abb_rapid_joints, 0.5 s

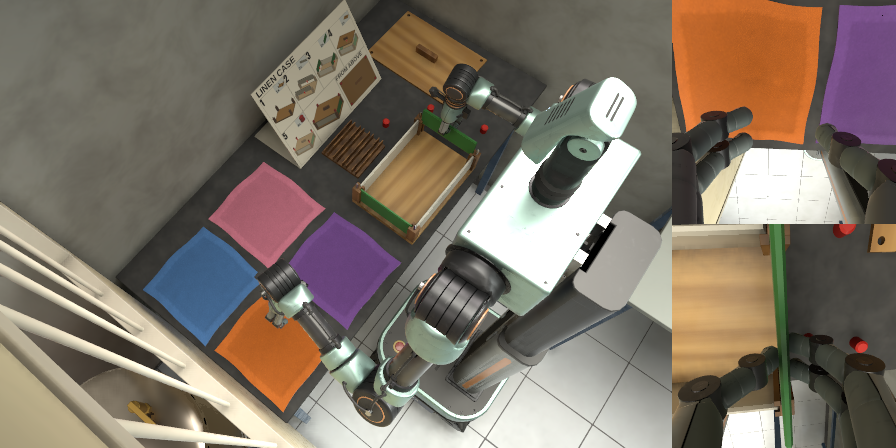R joints -9 24 112 19 -102 99, 372 -352 944, 0 -9 -100, -2 -100 9, 2, tips 0 -10 145, 12 9 146, -12 9 146. L joints -4 29 114 30 -107 101, 390 346 988, 0 1 -100, -1 -100 -1, 50, tips 0 34 145, 12 -33 147, -12 -33 146. Torso joints 889. Base. Camera 66 522 2368, 25 -28 -93, -79 -61 -2
T_ROB_R: MoveAbsJ [-8.5,24.0,111.6,19.1,-101.6,98.9], vmax, fine, tool0;
T_ROB_R: g_MoveTo 1.8;
T_ROB_R: Set_thumb [0.0,-10.1,144.6];
T_ROB_R: Set_index [11.5,8.8,146.0];
T_ROB_R: Set_middle [-11.5,8.8,146.0];
T_ROB_L: MoveAbsJ [-3.7,28.8,113.6,29.8,-107.0,100.7], vmax, fine, tool0;
T_ROB_L: g_MoveTo 50.1;
T_ROB_L: Set_thumb [0.0,34.3,145.1];
T_ROB_L: Set_index [11.5,-32.8,146.6];
T_ROB_L: Set_middle [-11.5,-33.2,146.4];
Set_torso [888.6];
Set_base [0.0,0.0,0.0];

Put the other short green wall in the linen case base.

T_ROB_R: MoveAbsJ [-8.8,22.7,109.3,17.7,-99.3,97.7], vmax, fine, tool0;
T_ROB_R: g_MoveTo 0.0;
T_ROB_R: Set_thumb [0.0,14.2,130.6];
T_ROB_R: Set_index [11.5,-9.2,137.1];
T_ROB_R: Set_middle [-11.5,-9.2,137.1];
T_ROB_L: g_MoveTo 50.3;
T_ROB_L: Set_thumb [0.0,34.4,145.1];
T_ROB_L: Set_index [11.5,-32.9,146.5];
T_ROB_L: Set_middle [-11.5,-33.3,146.3];
